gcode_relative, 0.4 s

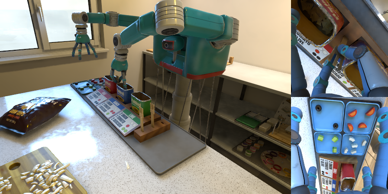R 517 -338 194, 0 0 -100, -83 55 0, 126, tips 0 -73 123, 72 0 123, 0 72 123, -72 0 123. L 425 -26 116, 6 -25 -97, -99 -11 -3, 0, tips 0 5 123, 75 0 121, 0 -8 123, -83 0 119. Base. Camera 741 835 449, -44 -79 -42, -88 48 2

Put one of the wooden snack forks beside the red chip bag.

T2 G91 G1 X0.0 Y0.0 Z0.0 A0.0 B0.0 C0.0 S11.8
T2 M100 (thumb) 0.0 9.8 1.4
T2 M100 (index) 5.7 0.0 -2.4
T2 M100 (middle) 0.0 -9.9 1.8
T2 M100 (ring) -1.7 0.0 -1.8
